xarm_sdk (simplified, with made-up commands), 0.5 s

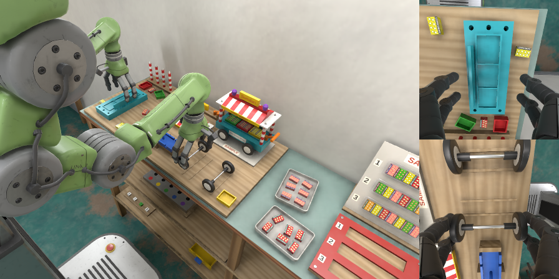R 431 -147 71, 0 1 -100, -100 -2 0, 106, tips 18 -62 147, 18 60 147, -18 60 147, -18 -62 147. L 472 301 81, 0 0 -100, -3 100 0, 98, tips 18 57 147, 18 -57 147, -18 -57 147, -18 57 147. Base. Camera -24 -585 732, 56 46 -69, 66 -75 4
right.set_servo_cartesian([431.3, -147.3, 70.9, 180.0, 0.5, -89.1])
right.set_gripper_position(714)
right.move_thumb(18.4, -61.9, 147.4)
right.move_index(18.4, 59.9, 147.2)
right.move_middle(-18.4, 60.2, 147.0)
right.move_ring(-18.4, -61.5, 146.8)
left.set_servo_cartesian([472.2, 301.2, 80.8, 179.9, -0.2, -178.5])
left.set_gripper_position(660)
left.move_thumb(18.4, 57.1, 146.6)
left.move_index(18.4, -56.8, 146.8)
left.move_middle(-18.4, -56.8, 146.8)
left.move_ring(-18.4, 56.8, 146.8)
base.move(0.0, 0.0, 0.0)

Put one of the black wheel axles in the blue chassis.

right.set_servo_cartesian([427.9, -52.1, 81.7, 179.8, 0.5, -89.0])
right.set_gripper_position(612)
right.move_thumb(18.4, -37.4, 148.9)
right.move_index(18.4, 21.3, 146.1)
right.move_middle(-18.4, 21.5, 146.0)
right.move_ring(-18.4, -21.9, 145.8)
left.set_servo_cartesian([472.2, 301.5, 80.7, 179.9, -0.2, -178.5])
left.set_gripper_position(661)
left.move_thumb(18.4, 56.5, 147.3)
left.move_index(18.4, -57.1, 146.8)
left.move_middle(-18.4, -57.1, 146.8)
left.move_ring(-18.4, 57.1, 146.8)
